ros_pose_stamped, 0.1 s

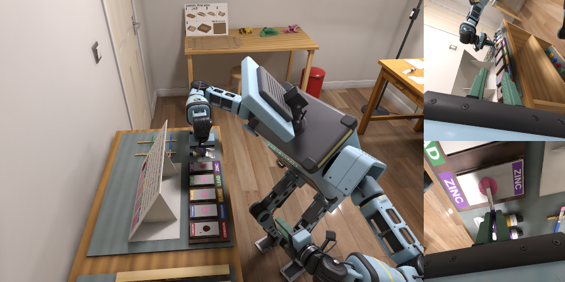R 376 -314 75, -9 -17 -98, 87 -49 0, 8. L 417 231 192, -13 -97 -21, -12 22 -97, 28. Base. Camera 887 565 972, -42 -65 -63, -83 55 -1
right_pose: {position: {x: 0.3757, y: -0.3140, z: 0.0748}, orientation: {x: 0.859, y: 0.503, z: -0.081, w: 0.050}}
right_gripper: {position: 0.0081}
left_pose: {position: {x: 0.4168, y: 0.2314, z: 0.1918}, orientation: {x: 0.006, y: -0.777, z: 0.623, w: 0.090}}
left_gripper: {position: 0.0281}
base: {forward: 0.0000, left: 0.0000, turn_left: 0.000}

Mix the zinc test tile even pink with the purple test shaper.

right_pose: {position: {x: 0.3750, y: -0.3312, z: 0.0748}, orientation: {x: 0.859, y: 0.503, z: -0.080, w: 0.049}}
right_gripper: {position: 0.0070}
left_pose: {position: {x: 0.4162, y: 0.2308, z: 0.1920}, orientation: {x: 0.006, y: -0.777, z: 0.623, w: 0.090}}
base: {forward: -0.0001, left: 0.0000, turn_left: 0.000}
